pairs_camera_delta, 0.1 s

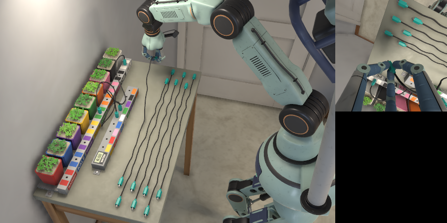R -48 -227 1459, 6 54 84, -32 81 -49, 9, tips 0 -12 144, 11 6 144, -11 5 144. Base. Camera 1909, 0 -67 -74

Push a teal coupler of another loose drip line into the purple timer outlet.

position x=-29 y=+4 z=-51 rotation rx=-9.8 ry=+0.2 rz=+5.1 grip=-9 thumb thumb_x=+0 thumb_y=+15 thumb_z=-8 index index_x=-23 index_y=-11 index_z=-16 middle middle_x=+22 middle_y=-10 middle_z=-15 | base forward=+0 left=+0 turn_left=+0.0
